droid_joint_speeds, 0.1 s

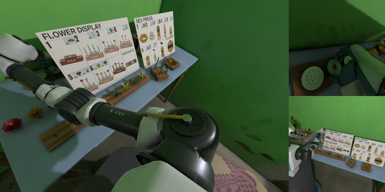R joints 73 -11 39 -39 -82 62, 754 -207 28, 1 -2 -100, 58 -81 3, 46, tips 15 16 124, 24 77 125, 6 77 125, -10 40 61, -21 39 55. Torso joints 190. Base. Head -56 47. Camera 146 -68 490, 22 -56 -80, -81 -56 17

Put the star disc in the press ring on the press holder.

[0.14, -0.01, 0.16, 0.03, -0.25, -0.17, 0.68, 0.000, 0.000, 0.000, 0.000, 0.000, 0.000, 0.000, 0.000, 0.000, 0.000, 0.000, 0.000, 0.000, 0.000, 0.000, 0.000, 0.000, 0.000, 0.00, 0.00, 0.00]
